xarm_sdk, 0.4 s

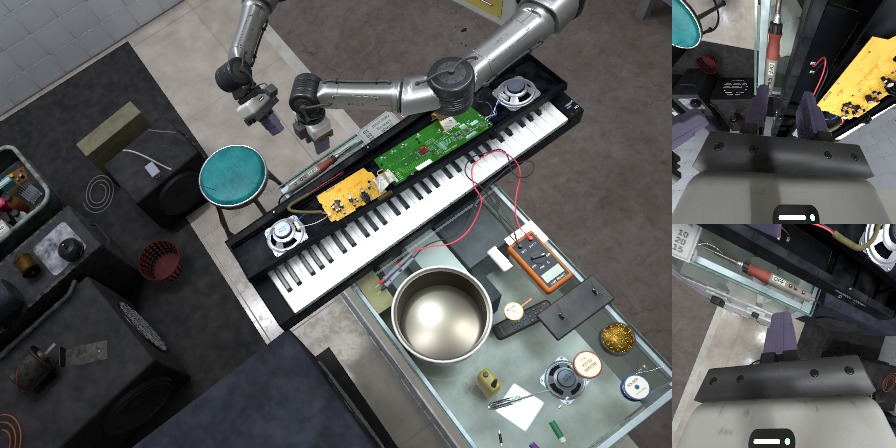R 670 -181 135, 8 72 -69, 91 23 35, 0. L 639 -56 150, 13 6 -99, 22 97 8, 36. Base. Camera 1081 688 1476, -20 -38 -90, -65 74 -16
right.set_servo_cartesian([669.6, -180.8, 134.6, 153.0, -39.4, 122.3])
right.set_gripper_position(0)
left.set_servo_cartesian([638.5, -56.0, 149.5, 175.2, 6.3, 166.9])
left.set_gripper_position(329)
base.move(0.0, 0.0, 0.0)

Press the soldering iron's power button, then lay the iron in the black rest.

right.set_servo_cartesian([707.2, -173.4, 105.1, 153.0, -49.1, 110.3])
left.set_servo_cartesian([642.9, -74.8, 93.0, 174.8, 6.6, 166.3])
